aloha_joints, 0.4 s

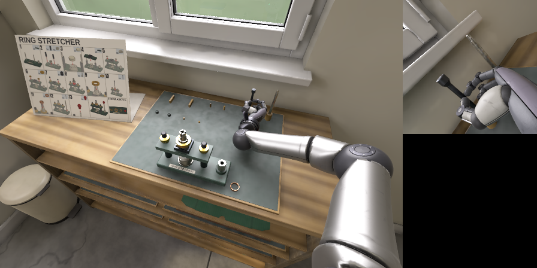R joints 86 54 66 92 -7 76 33, 649 -328 881, 100 0 1, 0 -99 -10, 0, tips 15 28 91, 18 43 92, 6 37 54, -8 36 48. Torso joints 668. Base. Head -12 49. Camera 128 -18 1339, 65 -14 -75, -21 -98 0
[1.498, 0.940, 1.146, 1.598, -0.127, 1.331, 0.571, 0.00, 0.015, 0.028, 0.091, 0.018, 0.043, 0.092, 0.006, 0.037, 0.054, -0.008, 0.036, 0.048, 0.668, 0.000, 0.000, 0.000, -0.211, 0.847]

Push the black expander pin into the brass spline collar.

[1.492, 0.936, 1.144, 1.593, -0.130, 1.332, 0.577, 0.00, 0.015, 0.033, 0.089, 0.017, 0.039, 0.089, 0.006, 0.037, 0.054, -0.008, 0.036, 0.048, 0.668, 0.000, 0.000, 0.000, -0.211, 0.847]
